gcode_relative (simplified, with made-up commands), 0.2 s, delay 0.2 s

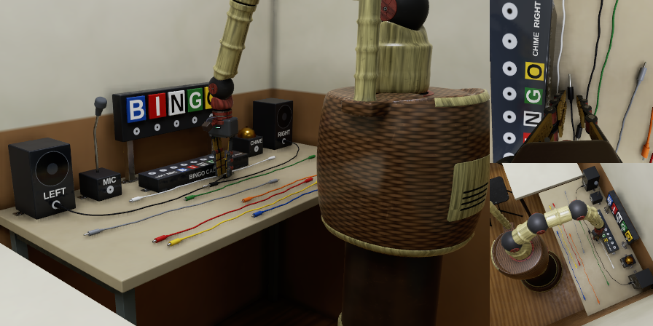R 640 44 812, 1 -4 -100, -96 -29 1, 22. Base. Camera -697 1089 1308, 73 -62 -27, -65 -76 0

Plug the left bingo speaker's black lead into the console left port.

G91 G1 X-1.6 Y-0.2 Z-2.9 A0.0 B0.0 C0.0 S0.3
